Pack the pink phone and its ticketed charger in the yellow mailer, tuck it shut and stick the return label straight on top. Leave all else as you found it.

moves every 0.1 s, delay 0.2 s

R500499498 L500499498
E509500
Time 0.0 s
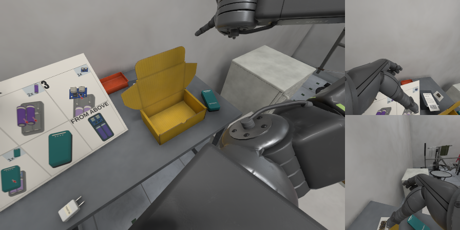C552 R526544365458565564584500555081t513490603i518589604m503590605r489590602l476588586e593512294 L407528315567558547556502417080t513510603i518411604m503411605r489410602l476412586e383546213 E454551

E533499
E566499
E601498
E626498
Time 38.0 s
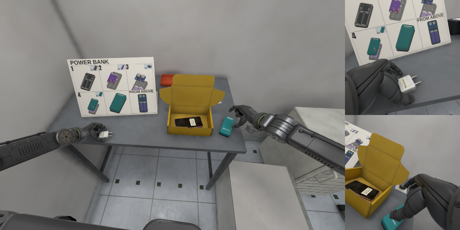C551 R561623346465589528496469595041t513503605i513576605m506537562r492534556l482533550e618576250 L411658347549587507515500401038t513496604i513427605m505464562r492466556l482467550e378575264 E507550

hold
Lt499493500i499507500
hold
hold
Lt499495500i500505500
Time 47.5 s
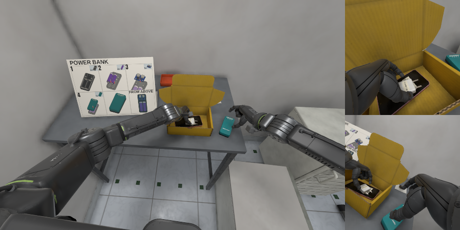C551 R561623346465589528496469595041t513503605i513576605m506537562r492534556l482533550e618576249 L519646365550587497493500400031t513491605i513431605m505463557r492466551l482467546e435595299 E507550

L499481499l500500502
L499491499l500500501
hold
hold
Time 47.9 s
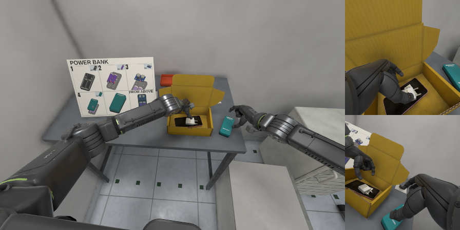C551 R561623346465589528496469595041t513503605i513576605m506537562r492534556l482533550e618576250 L519636366550587497493500400032t513491605i513430605m505464562r492466555l482467549e433592300 E507550

hold
Lt500501500i500498500m500500501
Lt500506501i502493501m499499513
Lt500513500i504488500m499485532
Lt500515499i506485499m500458540
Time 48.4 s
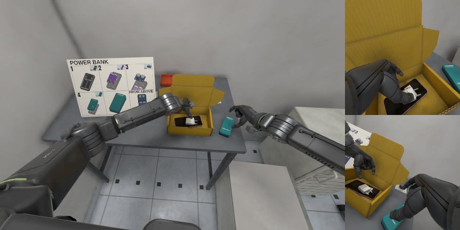C551 R561623346465589528496469595041t513503605i513576605m506537562r492534556l482533550e618576250 L519636365550587497493500400035t513493605i513427606m505464566r492466555l482467550e433592301 E507550

Lt500513498i505489498m501451528
Li504493498m501461510
Lm501483500
Li501497499m500493500
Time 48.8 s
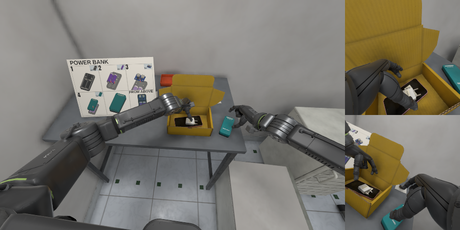C551 R561623346465589528496469595041t513503605i513576605m506537562r492534556l482533550e618576250 L519636365550587497493500400080t513509604i519414605m505417606r492466555l482467550e433592300 E507550

hold
hold
hold
Rt500499500i500501500m499500501
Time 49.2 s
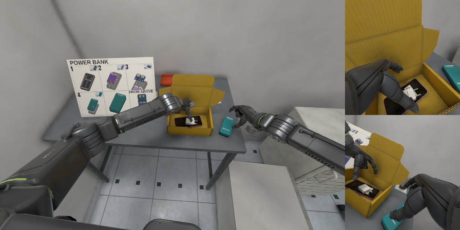C551 R561623346465589528496469595041t513503605i513576605m506537562r492534556l482533550e618576250 L519636365550587497493500400080t513510603i520412605m505410606r492466555l482467550e433592300 E507550

Rt500496500i502504501m499501513
Rt500491500i504507501m498516533
Rt500490499i505511499m500542539
Rt500492499i505508499m501549528
Rt500495499m501532512
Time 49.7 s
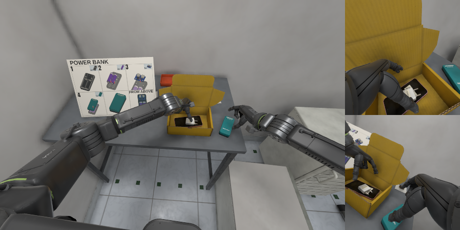C551 R561623346465589528496469595061t513494605i516584606m504551595r492534556l482533550e618576250 L519636365550587497493500400080t513510603i520412605m505410606r492466555l482467550e433592300 E507550

Rm501516500
Rm500508499
Rt500501500i501499500m500502499 Lt500497501i500501501m500501500
R497500499t500503501 L499494496501499500500t500495502
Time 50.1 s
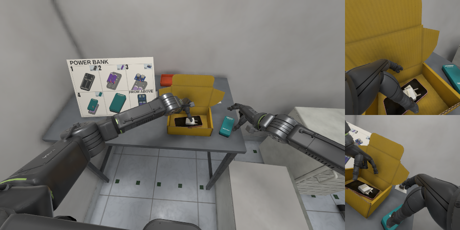C551 R561623346465589528496469595081t513490603i519587605m505587605r492534556l482533550e618576249 L519636365550587497493500400080t513510603i520412605m505410606r492466555l482467550e433592300 E507550

R494501499t500504501m500499500 L499487493502498500500t500490502i500504501m500504500r500500499l500500499
R488502500500501500500t500505501i500499499m500496500 L498475489504496500500t500495501m500503500r499500500l500500501
R483503500t500505500i500500499m500495500 L498464487507494500500t500497500i500505500m500505500
R478503500500502500500t500506500i500501499m500495500 L497453486511493500500t500498499i500504500m500504500
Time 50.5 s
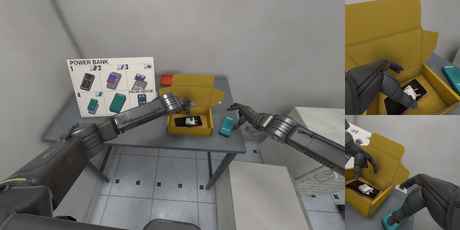C551 R560624346465589528496469595078t513494604i520582606m505586605r492534556l482533550e617577250 L519632364550587499495502400075t513502605i520415605m505413606r492466555l482467549e432593300 E507550

R475502500499502499500t500505500i500501498m500495500 L497446487513494500500i500505500m500505500e491494502
R475499500t500506500i500496498m500495500 L497442490515495500500t500497500i500504500m500509500r501500500e492490505
R475498500499502499500t500505500i500500499m500495500 L497440494515497500500t500495500i500505500m500505500e493487507
R475496500500502500500t500505500i500508499m500495500 L497441501515499499500t500495500i500504500m500508500e495484509
